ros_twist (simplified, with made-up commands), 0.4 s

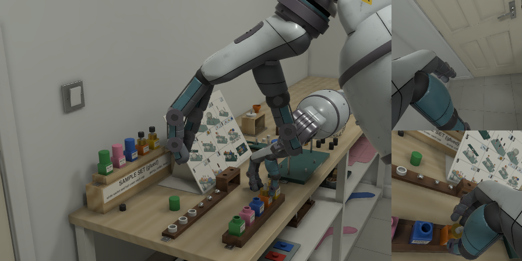R 574 -400 83, -1 -1 -100, 63 -78 0, 37, tips 21 30 153, 34 87 155, 9 87 154. L 700 398 517, 0 0 -100, -100 0 0, 119, tips 21 14 152, 30 -130 154, 6 -130 154. Base. Camera 731 994 733, 4 -95 -31, -100 -3 -3

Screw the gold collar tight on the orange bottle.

right_twist: {linear: {x: 0.001, y: -0.002, z: -0.002}, angular: {x: 0.00, y: -0.01, z: 1.75}}
right_gripper: {position: 0.037}
right_thumb: {thumb_x: 0.000, thumb_y: 0.000, thumb_z: 0.000}
right_index: {index_x: 0.000, index_y: 0.000, index_z: 0.000}
right_middle: {middle_x: 0.000, middle_y: 0.000, middle_z: 0.000}
left_twist: {linear: {x: 0.000, y: 0.000, z: 0.000}, angular: {x: 0.00, y: 0.00, z: 0.00}}
left_gripper: {position: 0.119}
left_thumb: {thumb_x: 0.000, thumb_y: 0.000, thumb_z: 0.000}
left_index: {index_x: 0.000, index_y: 0.000, index_z: 0.000}
left_middle: {middle_x: 0.000, middle_y: 0.000, middle_z: 0.000}
cmd_vel: {linear: {x: 0.000, y: 0.000}, angular: {z: 0.000}}
